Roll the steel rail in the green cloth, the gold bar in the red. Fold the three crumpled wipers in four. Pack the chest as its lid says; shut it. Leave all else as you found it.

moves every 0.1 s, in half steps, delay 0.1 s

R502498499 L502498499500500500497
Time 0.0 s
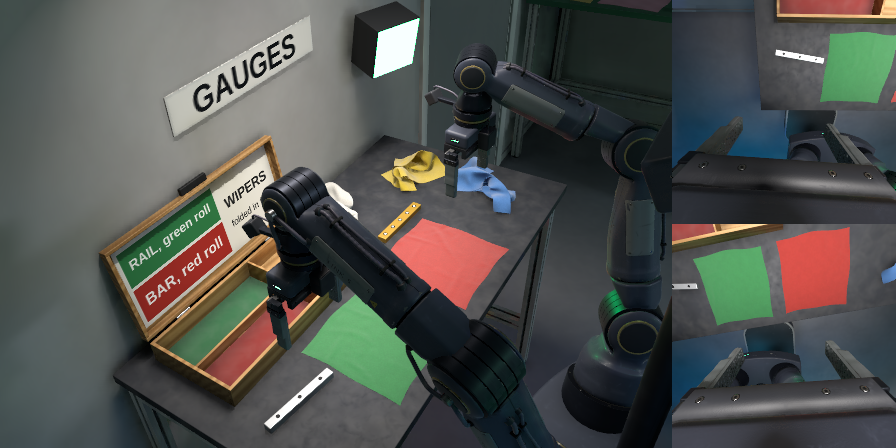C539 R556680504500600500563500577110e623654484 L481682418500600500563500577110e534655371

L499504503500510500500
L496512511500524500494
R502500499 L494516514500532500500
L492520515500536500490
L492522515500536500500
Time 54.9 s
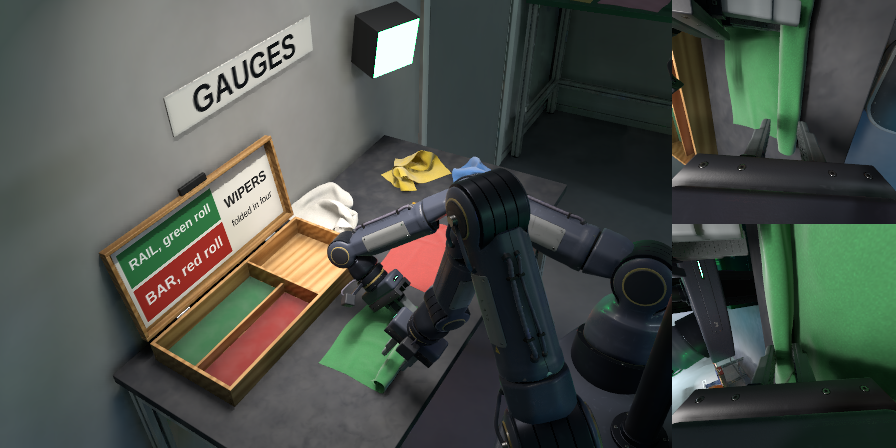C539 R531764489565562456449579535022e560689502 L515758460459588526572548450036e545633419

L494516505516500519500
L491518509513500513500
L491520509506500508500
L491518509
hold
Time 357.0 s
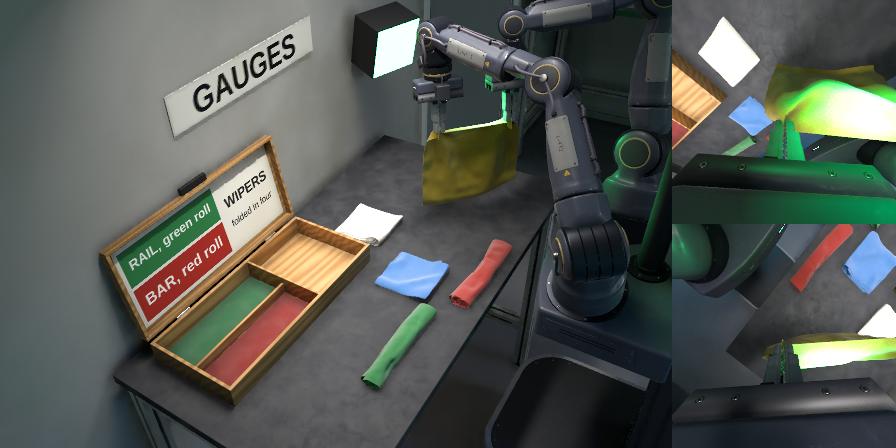C539 R598699592503598480402499482002e673627593 L554699584504598480598500518002e604647537

R514504439494500496500 L509502437494500501500e532476479
R514504439495500498500 L509502437493500499500e530480480
R514504444496500497500 L508504440
R514506448496502497500 L506504445496500500500
R513506451 L506504450
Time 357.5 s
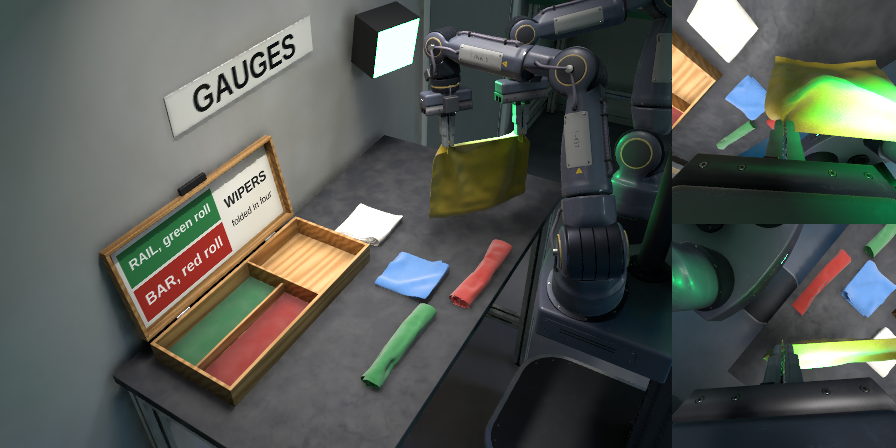C539 R601699578504597475402499481002e675626590 L557700570505597475598500518002e612640531

R511506459497500499500 L504504460496500502500
R508504476 L502504472
hold
R504502498501500497500
hold
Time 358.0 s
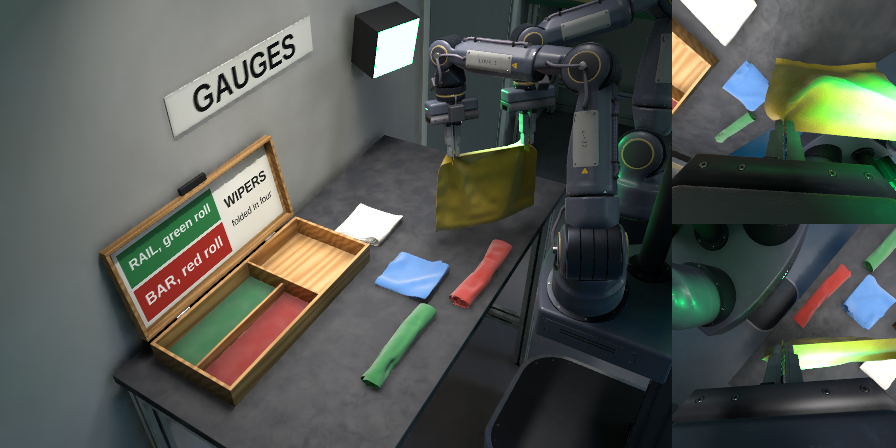C539 R603700568504596473402499482002e676626589 L559701560505596473598500518002e615637526

hold
hold
hold
hold
hold
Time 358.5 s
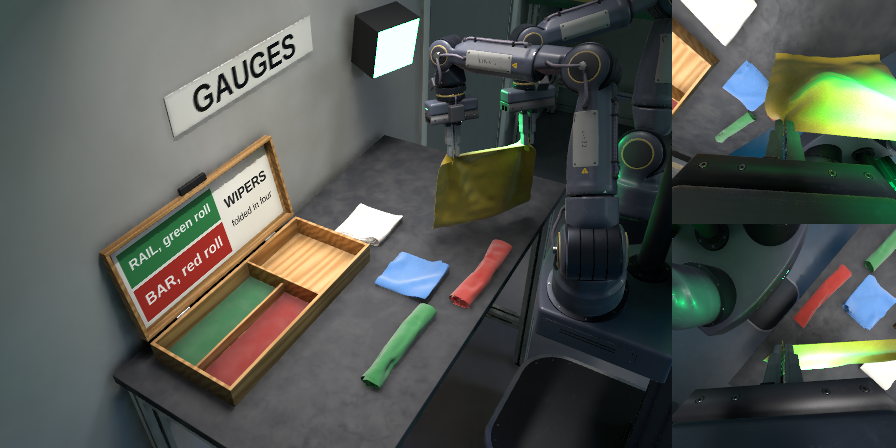C539 R603700568504596473402499481002e676626589 L559701560505596473598500518002e615637526

hold
hold
hold
hold
hold
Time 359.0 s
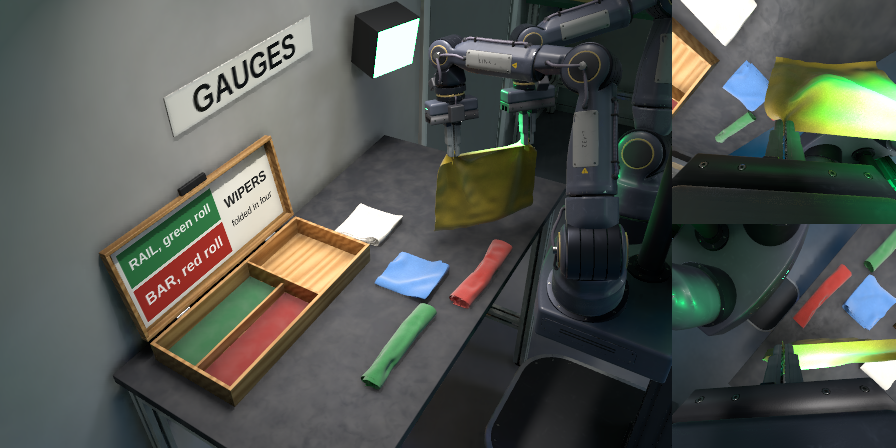C539 R603700568504596473402499481002e676626589 L559701560505596473598500518002e615637526

hold
hold
hold
hold
hold
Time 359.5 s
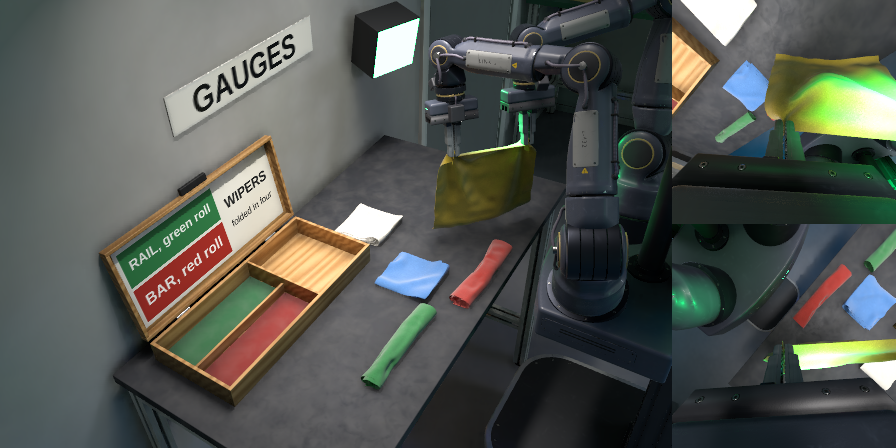C539 R603700568504596473402499481002e676626589 L559701560505596473598500518002e615637526

hold
hold
hold
R486544579504500498500 L484542580504500503500
R468586659507500501500 L470586658508498503500e437600606
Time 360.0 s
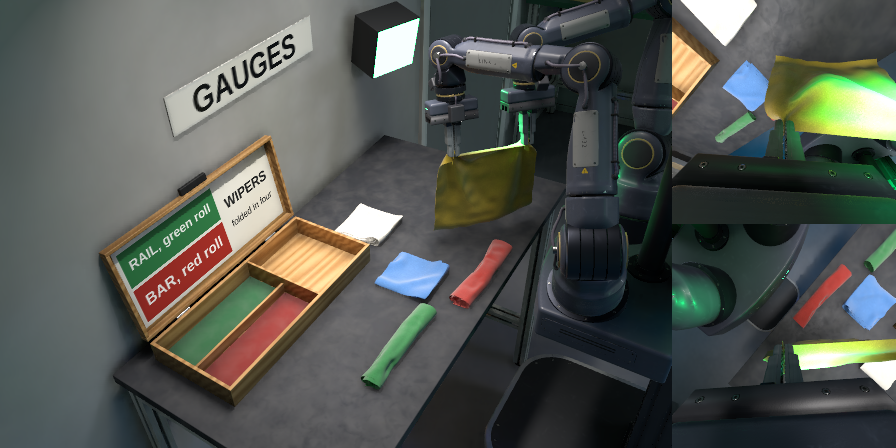C539 R602701569504596474402499481002e676626589 L558701562505596473598500518002e615637526

R463616686510502502500 L462620684510500502500
R468628673517502503500 L467632671515500504500
R479628636519500502500 L475630633520500504500
R485628604519500502500 L481630601520500504500
R492608569515500504500 L487610567517500503500
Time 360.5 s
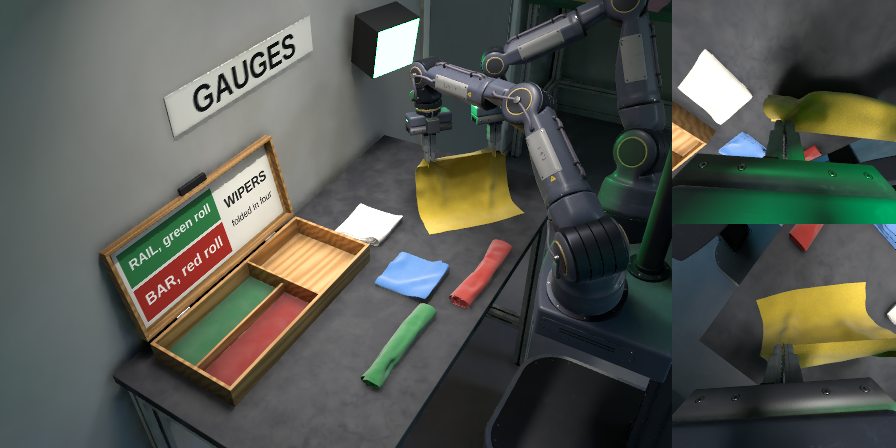C539 R594732612503598483402500482002e661636608 L550733604502598483598501518002e596667550

R497580539513500503500 L490582538512500501500
R502542517 L496542515507500501500
R504518504 L497518504
R504506500
hold
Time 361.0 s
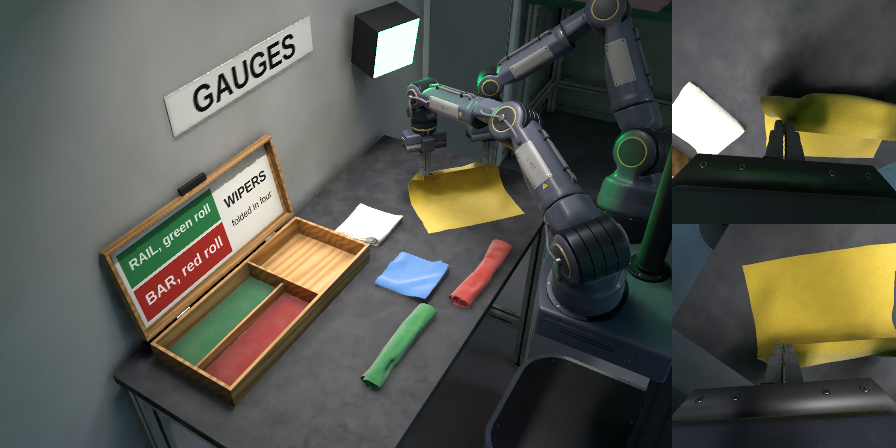C539 R593747620501599490402499481002e655643615 L549747612502599489598500518002e591679553

L498500496
hold
R506498495 L501498493501498502500
R510494488502498499500 L505494484501496502500e521488503
R513492482502494499500 L509490473500494500500
R515492477499494498500 L513490467500494500500
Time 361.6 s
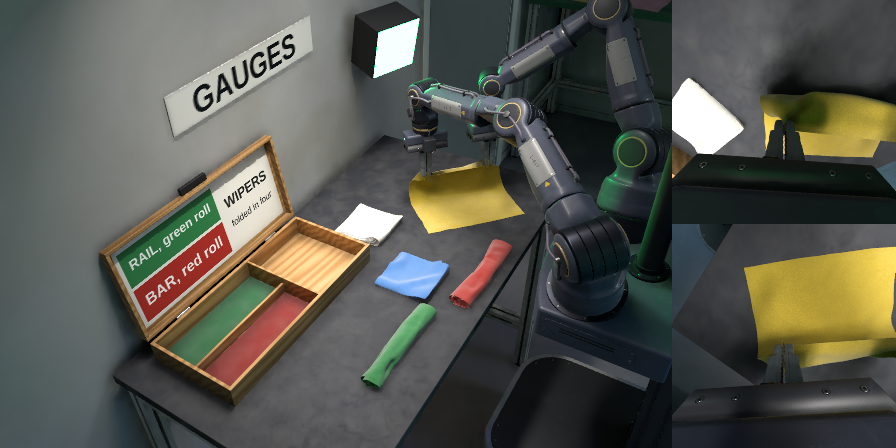C539 R593746618501600490402499480002e656642614 L550747610502599489598500520002e593678553

R516496474499496498500 L512496465501496502500
R515500472502498499500 L513500462
R515506468 L511504459501498502500
R516510461504500498500 L510510457503498501500
R515516459504500498500 L510516457
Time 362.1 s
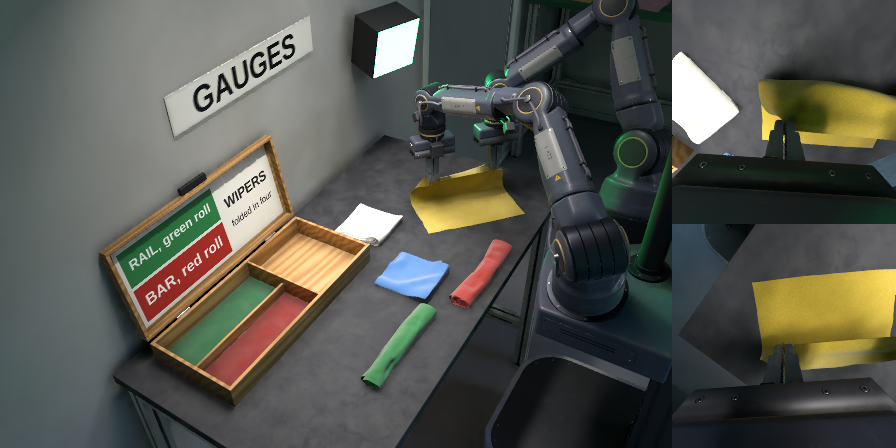C539 R596745612501600490403499477002e657639611 L553746602502599490597501522002e602668551

R515522459504500500500 L510522457503500501500
R515526459504500500500 L509524460505500502500
R514526462504500500500 L509524460505500502500
R513526462504500500500 L508524462504500503500
R513526467504500500500 L506526468504500503500
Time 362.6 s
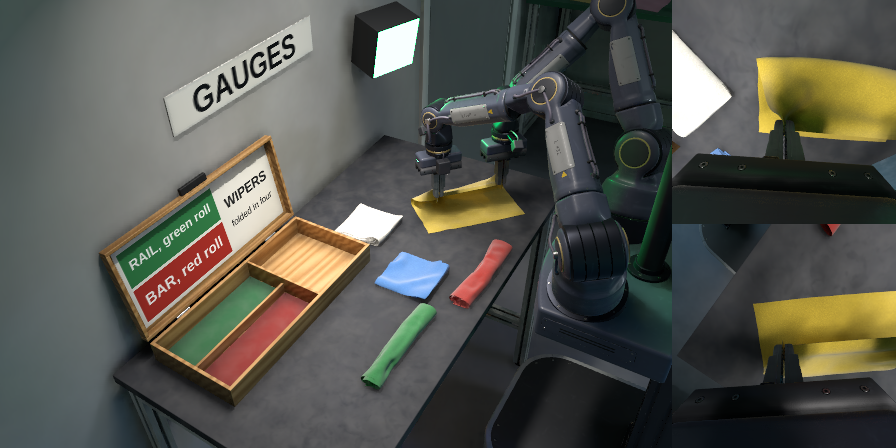C539 R599752601501600494403499477002e655638609 L556752591502600494597500522002e608661548

R512526470504500500500 L505526470505500502500e514496497
R510528470504500500500 L505526470505498502500
R509528473504500500500 L504528471504498503500
R510528475504500500500e472510503 L503530474504500503500
R509528478504500500500 L502528477504500503500
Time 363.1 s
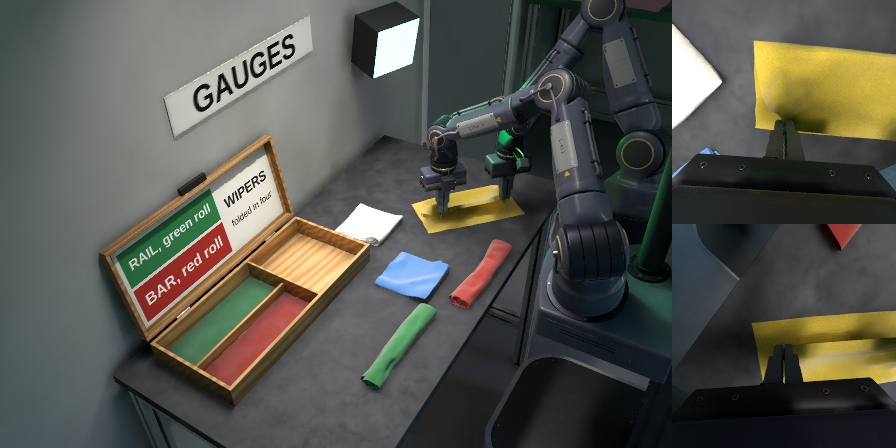C539 R601759594500600498403499477002e649639608 L557759584501600497597500523002e611659547

R508526480 L502526481504500503500
R506520486502500499500 L501520484
R507510492
hold
hold
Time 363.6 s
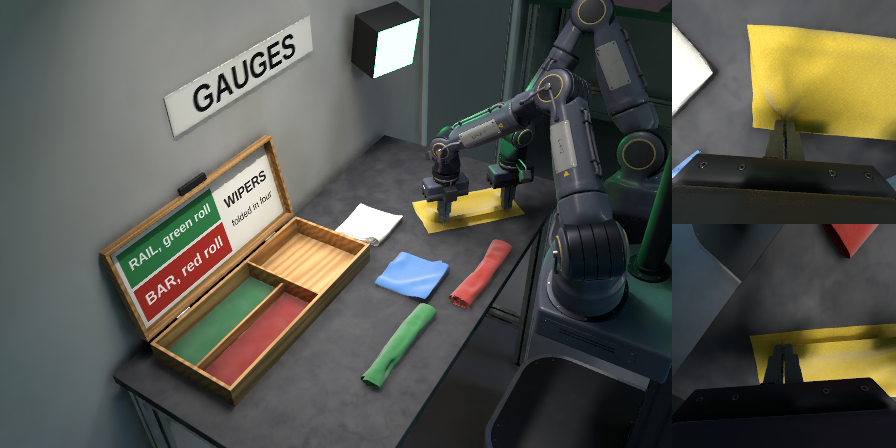C539 R602763591499600500403499477002e644641608 L558764581500600499597500522002e611659546

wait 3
R504504496 L498504496
R504508496 L499506494
R504510496 L498510492
R505510493502500499500 L498510492
R505512493 L500512491
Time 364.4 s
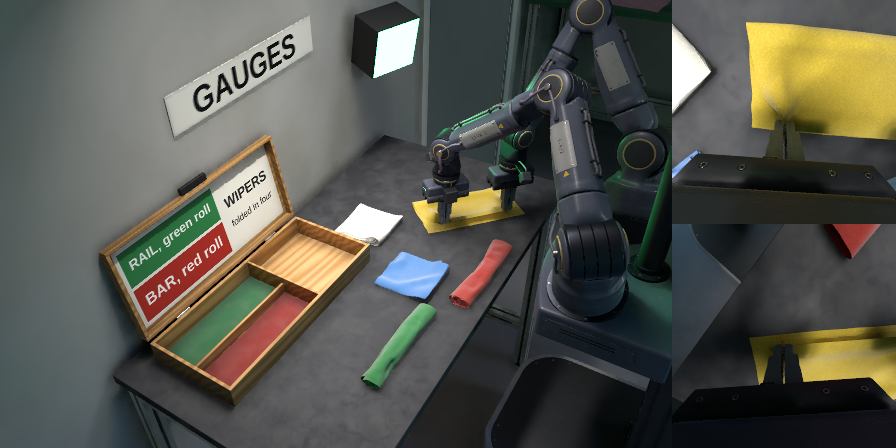C539 R602765591499600500403499477002e642641608 L558765581500600499597500522002e611659547

R506512490 L500512491
R505512493 L498512492
R505514493 L498510492
R506512495 L501508493
R506508495 L499508494
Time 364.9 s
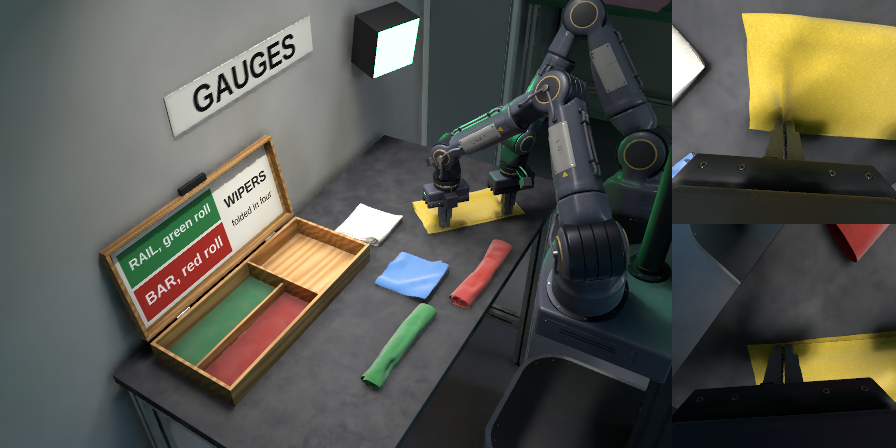C539 R602767589499600500403499477002e639642608 L558768579500600499597500522002e610660547

R504504496
hold
hold
R504502498500500500510 L498502496501498502510
hold
hold
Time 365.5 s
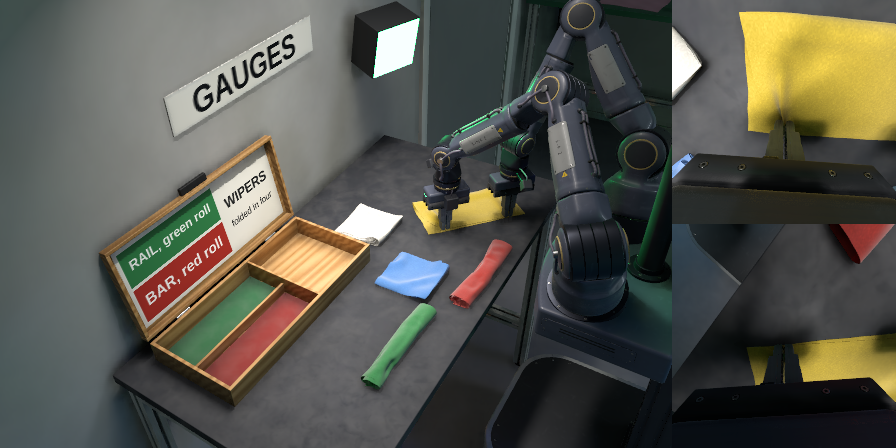C539 R602769589499600500403499477002e638643608 L559769579500600499597500522002e610660547

L499502494500500500500
R503500496
L501500497
hold
hold
hold
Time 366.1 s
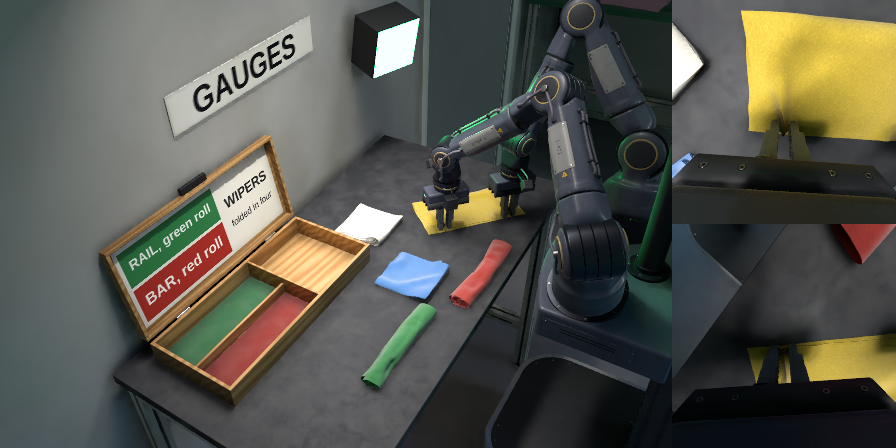C539 R602769589499600500403499477012e638643608 L558769579500600500597500523012e610660547

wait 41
R502500499500500500510 L501500497500500500510
R504500500 L496500497
R509500500500500500520 L491500496500500500520
R512500501 L488500495
R513500500501500497529 L488500495500500500521
R512500501 L489500496
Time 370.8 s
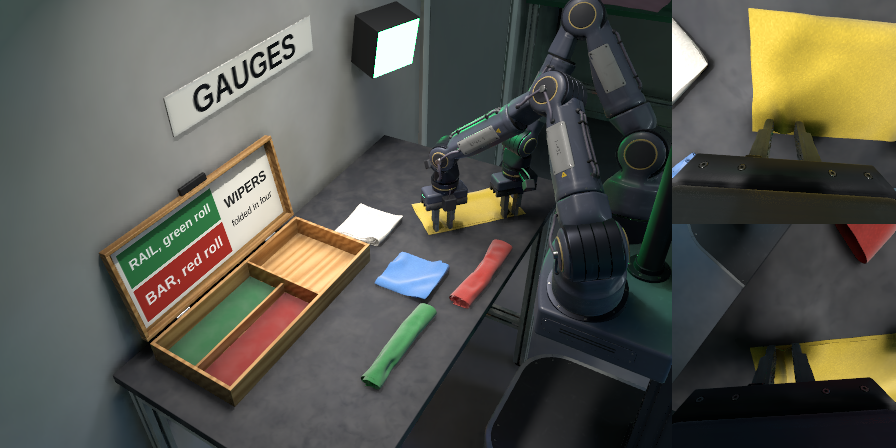C539 R604769589499600500403499477028e639642608 L557769578500600499597500523032e609660547

R511500499500500500500 L489500496
R512500501 L489500496
R512500501 L491500496
L491500496
R506500499 L494500496501500502503
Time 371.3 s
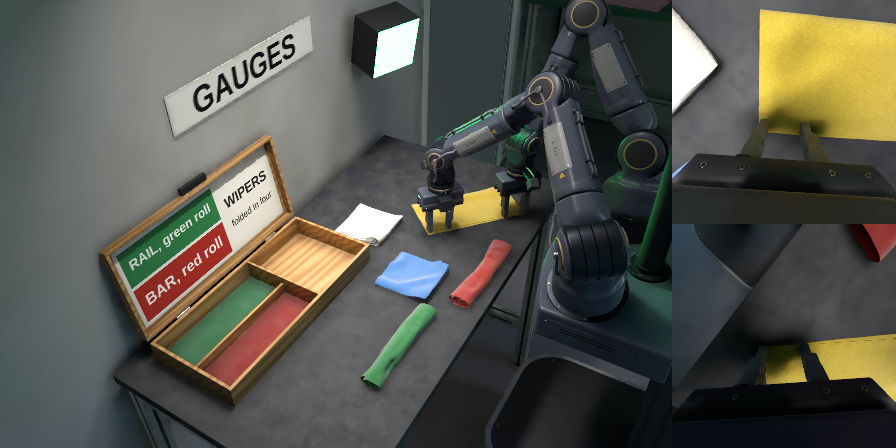C539 R607769590500600500403500477042e640642608 L554769578500600499597500523041e607660547

R504496498 L496496497
R504490498 L499492498e505502502
R501476497 L499478498e509492496
R501464497 L502462499e509484491
R501468497 L501466497e506484490
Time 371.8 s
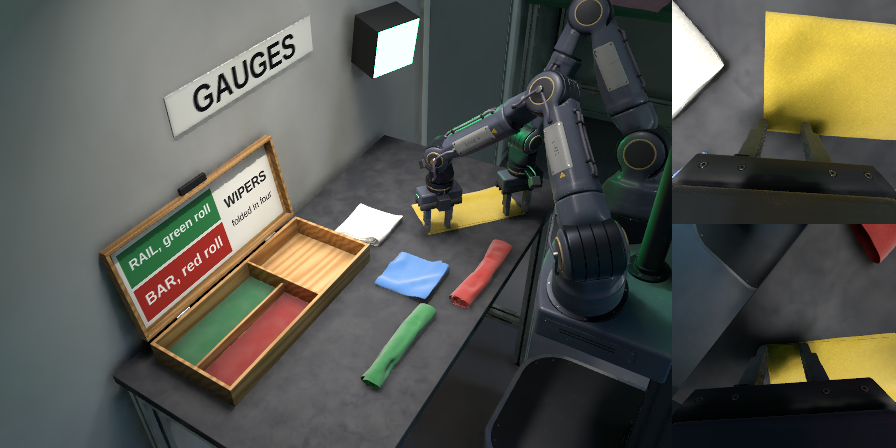C539 R607766590500600500403500477042e643640607 L553767577499600499597501523044e607660547

L501486497e501496497
Le498502501
hold
hold
hold
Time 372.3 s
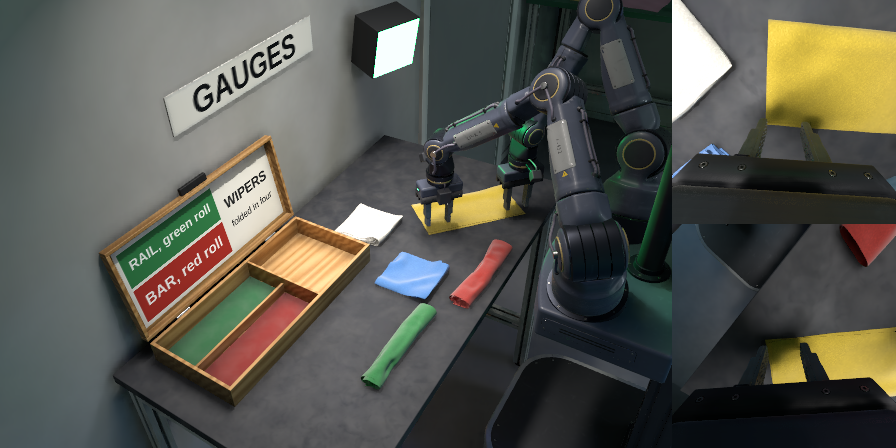C539 R608763590500600500403500477042e647638607 L553763577499600499597501523044e608657545

R498490514498500501500 L501492497503500501500
R495480530497500499503 L502486499504500500500
R491476540495500498500 L503482501505500502500
R486476543495500498504 L502480499505500502500
R479478544495500498500 L502482499507500501500
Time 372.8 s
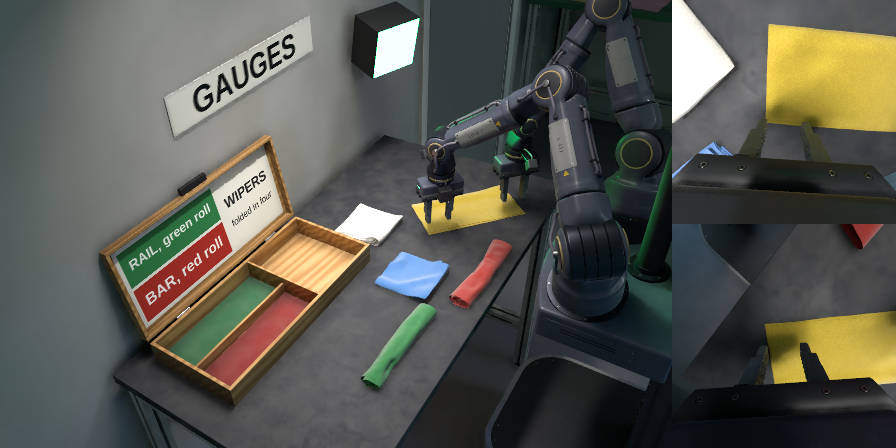C539 R606759595500600498403500477042e652638608 L554760578499600502597501523044e609655544

R474482542495500498500 L504484500507500501504
R466488544493500499500 L511486504507500501500
R460490545493500499503 L517488507508500503505
R456492542493500499500 L524492508508500503500
R454494538495500498500 L530492510507500501500e524494495
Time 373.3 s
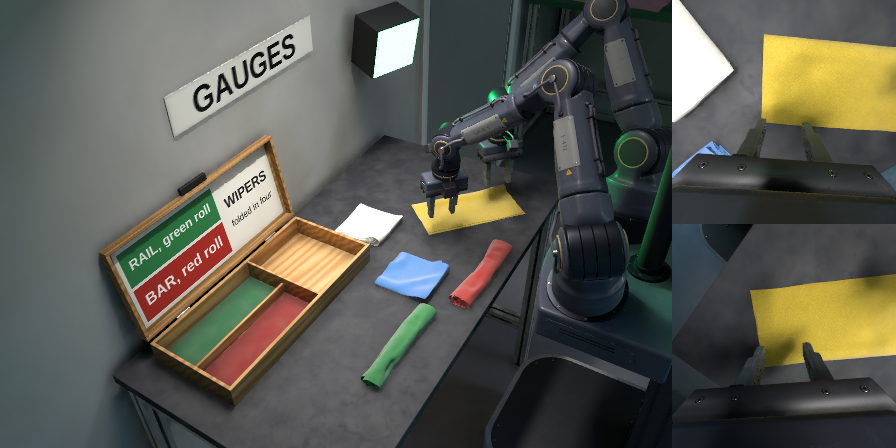C539 R597755609502600491403500477049e654642614 L556756579497600509597501523049e610651541

R457496530 L534494510
R459500521 L537498511
R458502510 L544502512
R454504498500500500500 L548506512
R452506488 L551506513
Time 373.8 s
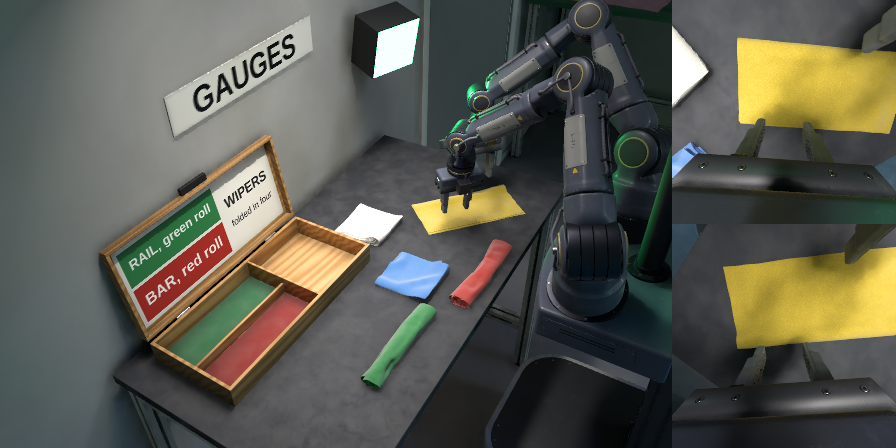C539 R587755615503599489403500477049e647649618 L565756582497599511597500523049e618650539

R452508484 L553506512
R456510479 L552508510
R464508478 L544508507
R478504482 L527504504
R492500493
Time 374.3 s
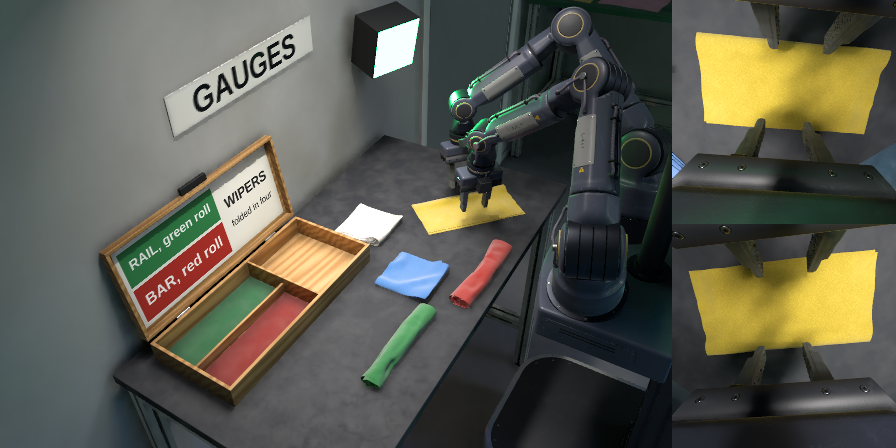C539 R574758611503599488403500477049e637654618 L579758586497599511597500523049e626651539

L502498499
hold
R501500497 L501500497
R501510497 L501510497e504510507
R501520497 L501522497
R503528496 L501528497
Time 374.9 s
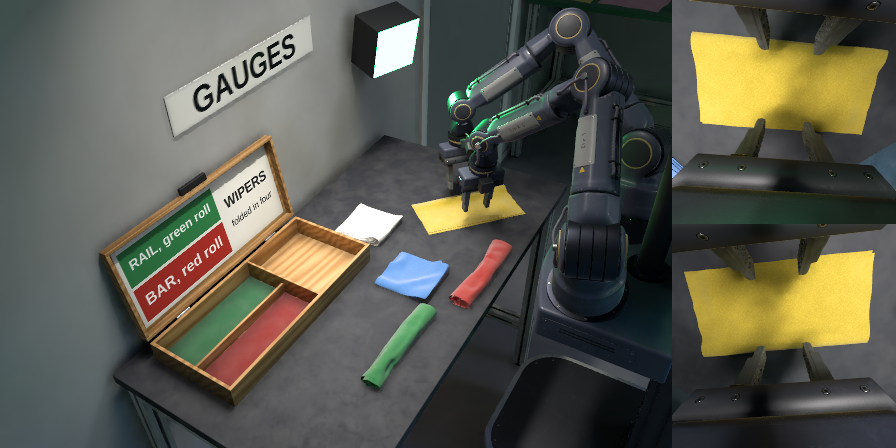C539 R574758611503599488403500477049e636655618 L580759586497599512597500523049e627652539

R502528499 L501528497
R502526499 L501526497
R501524497 L501524497
R501520497 L501520497
R501518497 L499516498
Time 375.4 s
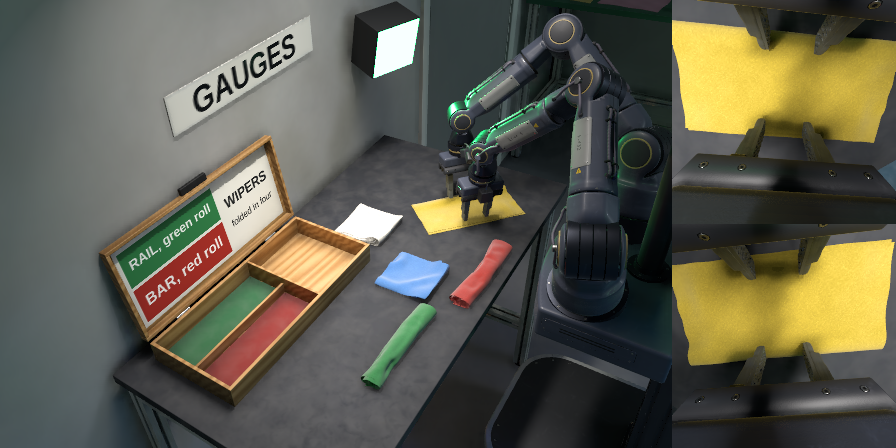C539 R574766611503599488403500477049e633658620 L580767586497599511597500523049e626655542

R501510497 L501510497
hold
hold
R499500498500500500493 L501506497500500500493
hold
hold
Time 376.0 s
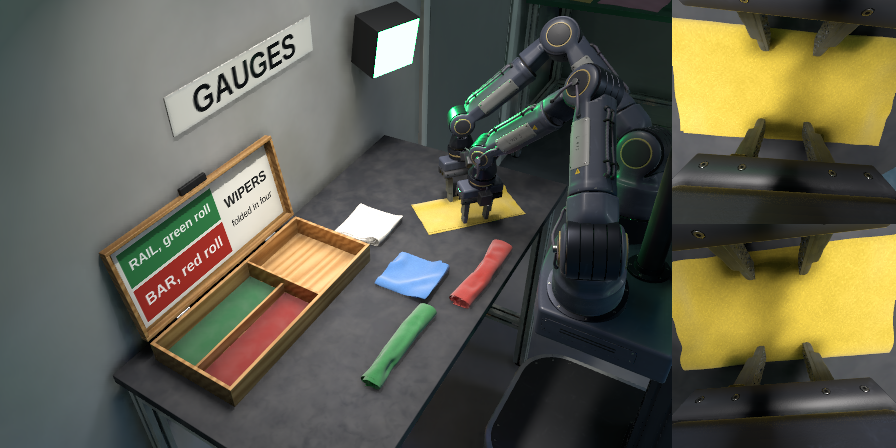C539 R574769611503599488403500477049e632660620 L580769586497599512597500523049e625656543

R501500497500500500504
hold
hold
R502500499500500500493 L500506496500500500494
hold
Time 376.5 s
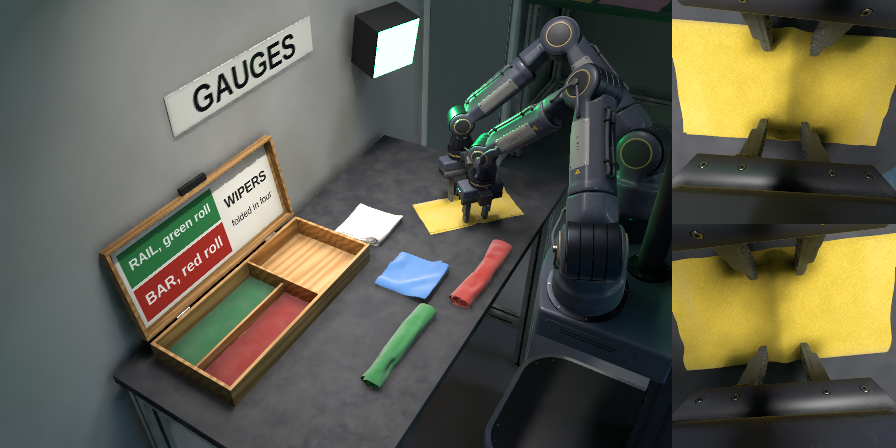C539 R574769611503599488403500477043e632660620 L580769586497599512597500523043e625656543

hold
R501500497500500500504
hold
hold
R499500498500500500493 L501506497500500500494
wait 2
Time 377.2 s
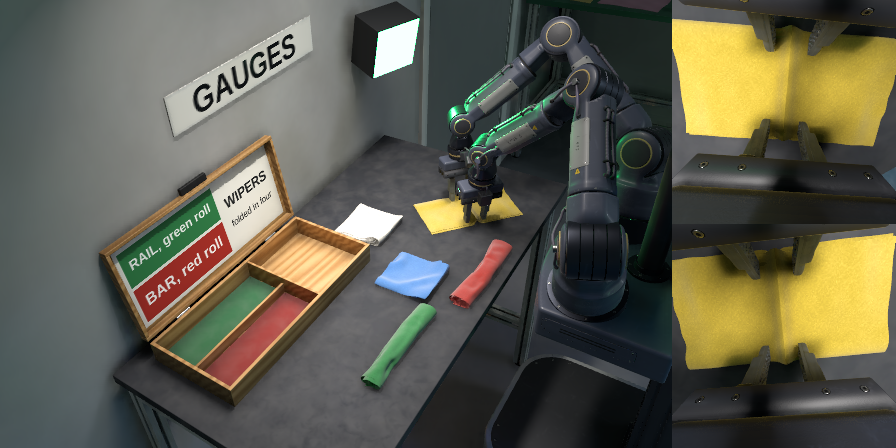C539 R574769611503599488403500477037e632660620 L580769586497599512597500523037e625656543

R501500497500500500504
L500506496
hold
R502500499500500500494 L500506496500500500493
hold
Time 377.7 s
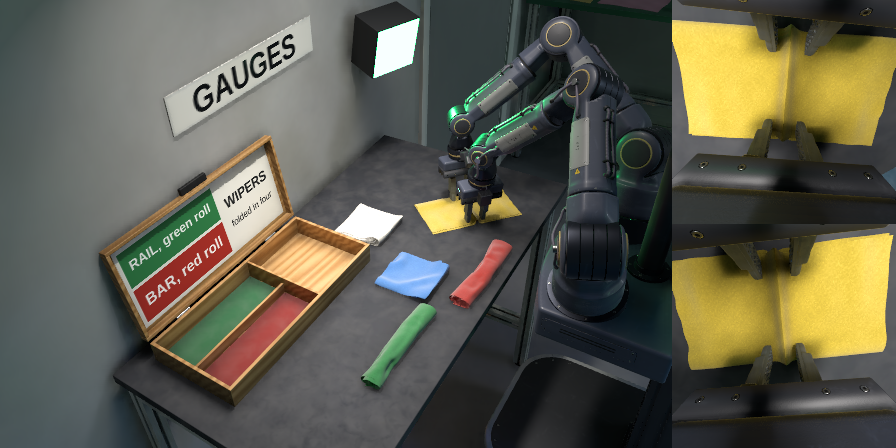C539 R574769611503599488403500477031e632660620 L580769586497599512597500523025e625656543

hold
hold
hold
hold
R501500497500500500494 L501506497500500500494
hold
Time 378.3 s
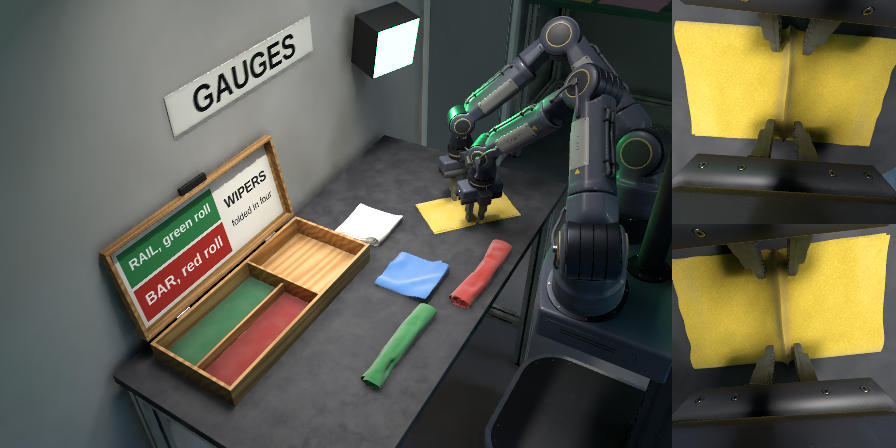C539 R574769611503599488403500477025e632660620 L580769586497599512597500523025e625656543

hold
hold
R499500498500500500494 L500506496500500500494
hold
hold
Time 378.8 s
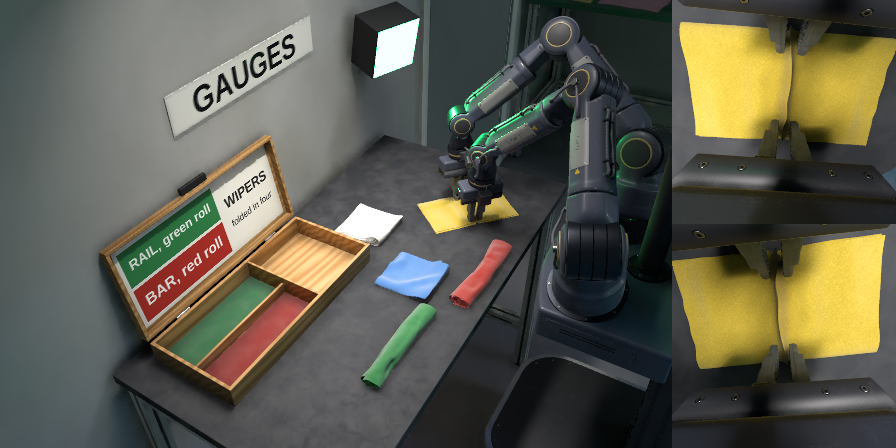C539 R574769611503599488403500477013e632660620 L580769586497599512597500523014e625656543

R501500497501500502493 L502506495498500501493
R501500497501500502493
R502500499
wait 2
R502500499502500499490
hold
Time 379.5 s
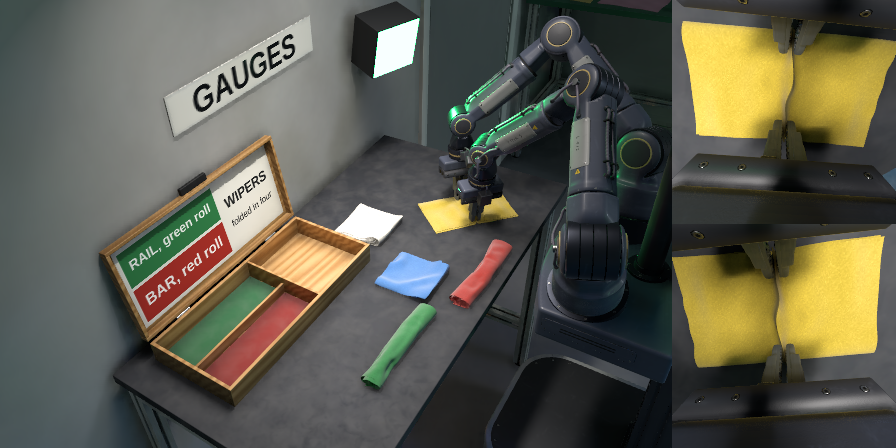C539 R574769611502599488403499477006e632660620 L580768586497599512597501522005e625656543

hold
hold
hold
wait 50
R499482498 L500488496
R499462498 L500468496
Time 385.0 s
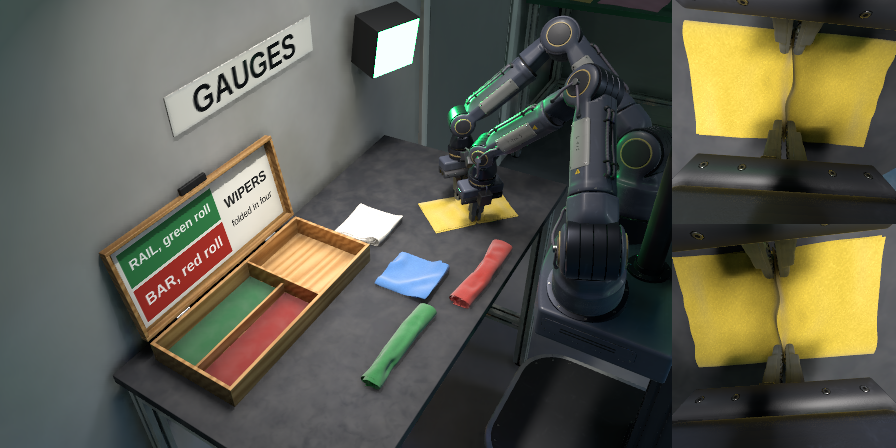C539 R574769611502599489403500477004e632659620 L580768586497599512597501522005e625656543

R501446497 L501450497500500500495e515480481
R501438497 L503440496e518476478
R498434496498502501500 L500436496e513474476
R496434497498504501500 L494434496501504502500e508474476
R494432496499508503500 L485432496500510504500e504474476
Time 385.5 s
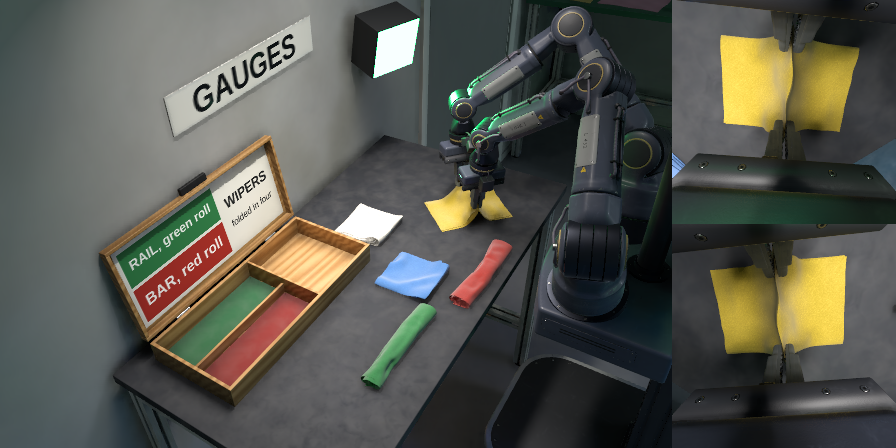C539 R574755611502599488402499478004e637652617 L580756586497599511597501522003e628650538

R491430496500514504500 L479430495498512505500e499474476
R490432494499516507500 L476434492498514505500e494476479
R487438493499518507500 L470440490498518505500e489476479
R484446490499520507500 L463444489501520506500e483476479
R478452487501522506500 L457452486501522506500
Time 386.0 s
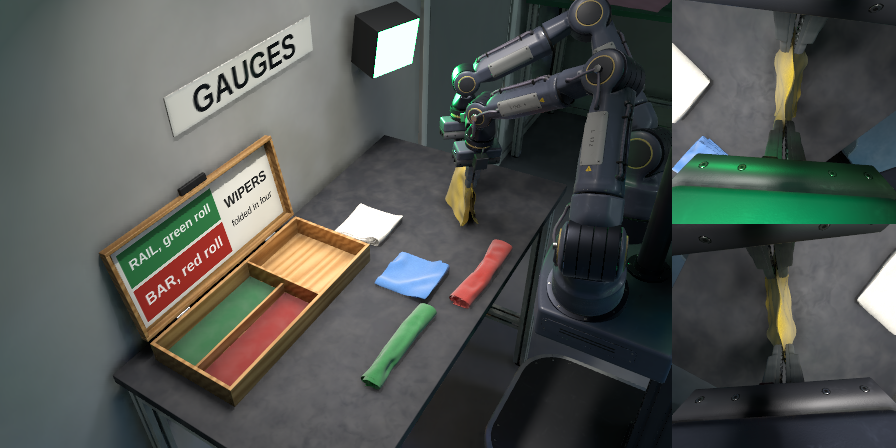C539 R572738610496599488401494490004e644644613 L574738585494599511599505510003e628643531

R470456481501526506500 L450456480502524508500
R466458477500528509500 L442458478500528509500
R465462475500528509500 L439464477500528509500
R462466472501530511500 L435466477501528511500
R462472472502530508500 L437470478501528511500
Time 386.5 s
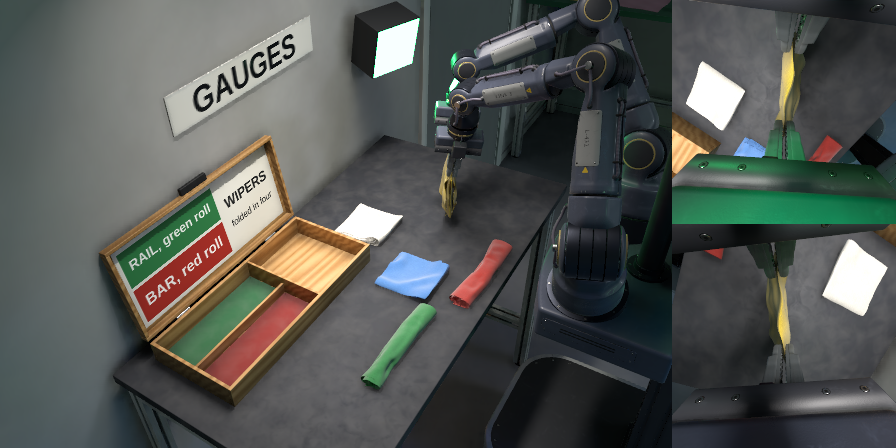C539 R564726606486599490402488514004e645640608 L560727581490599514598512487003e619636525

R462474474502528508500 L440474479500526509500e465490488
R461478475502526508500 L439478481502524508500
R461482475502524508500 L439482481502524508500
R461484475504524507500 L440484483504522507500
R461484475504524507500 L443484484504522507500
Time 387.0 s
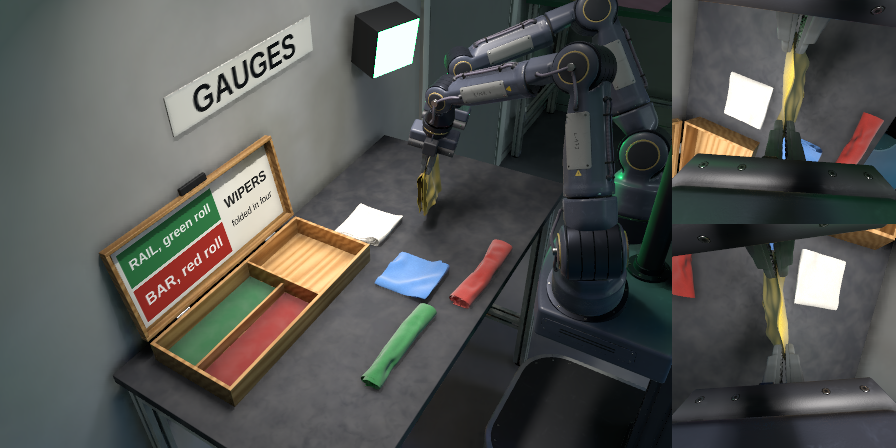C539 R554720600478597495409481536004e640637602 L545721576486597517592519466003e608633521

R461486475504522507500 L443486484504520507500
R460488478504520507500 L445488485504520507500
R465490479504516507500 L451490487504516507500
R470492481503514505500 L459492489504514504500e470502495
R483496488502508504500 L477496494
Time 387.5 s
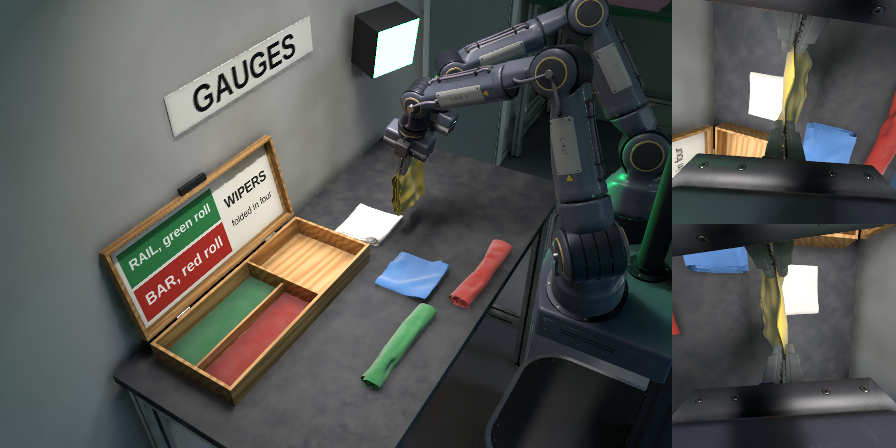C539 R542717593471596504420474553004e634637596 L528717572484596524582526449003e597631516

R496498496501504502500
hold
hold
R502500499
hold
